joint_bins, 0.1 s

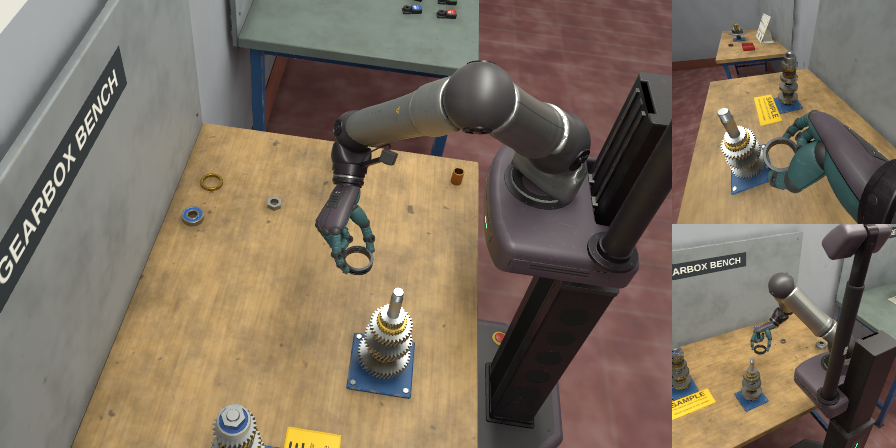R joints -45 50 -52 116 -89 -85 79, 393 187 233, -46 34 -82, 59 81 0, 36, tips 15 12 124, 15 80 125, 6 45 63, -10 43 56, -22 42 51. Torso joints 804. Base. Camera 389 967 1236, 4 -65 -76, -99 -14 6

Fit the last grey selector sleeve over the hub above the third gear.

115 113 121 133 123 135 140 55 128 128 128 128 128 128 128 128 128 128 128 128 128 128 128 128 128 128 128
